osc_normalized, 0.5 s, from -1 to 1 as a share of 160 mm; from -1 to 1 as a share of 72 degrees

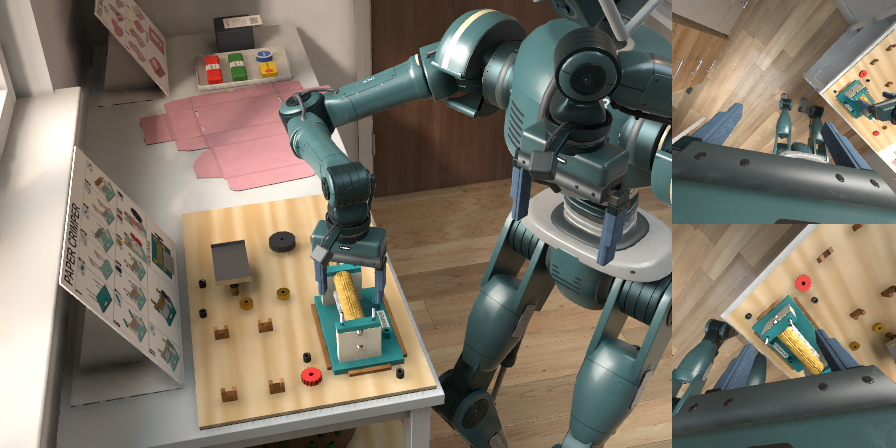R 418 -148 169, 0 -1 -100, 55 -84 0, 85. L 405 218 478, 0 0 -100, 0 -100 0, 110. Base. Camera 1103 657 1065, -51 -63 -58, -75 66 -4

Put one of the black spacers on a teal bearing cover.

[0.221, -0.219, -0.219, 0.001, 0.000, -0.527, -0.54, 0.000, 0.000, 0.000, 0.000, 0.000, 0.000, -1.00, 0.000, 0.000, 0.000]
